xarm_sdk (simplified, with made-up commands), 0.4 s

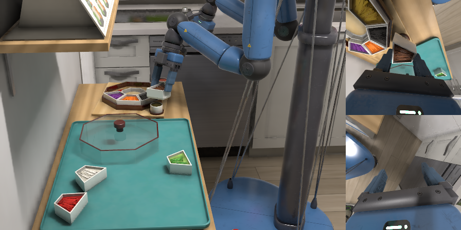R 359 -275 916, 35 -8 -93, 81 -48 34, 94. L 385 166 889, 18 33 -93, -88 48 0, 56. Base. Camera -9 1533 1479, 22 -87 -44, -97 -25 0
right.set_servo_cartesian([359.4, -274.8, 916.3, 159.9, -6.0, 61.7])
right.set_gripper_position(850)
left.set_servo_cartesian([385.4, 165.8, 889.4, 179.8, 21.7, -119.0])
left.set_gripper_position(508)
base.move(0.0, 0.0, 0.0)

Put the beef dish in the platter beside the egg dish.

right.set_servo_cartesian([359.0, -274.6, 916.5, 159.9, -6.0, 61.7])
left.set_servo_cartesian([426.1, 100.4, 888.4, 179.9, 21.6, -153.8])
left.set_gripper_position(430)
base.move(-0.1, 0.0, 0.0)
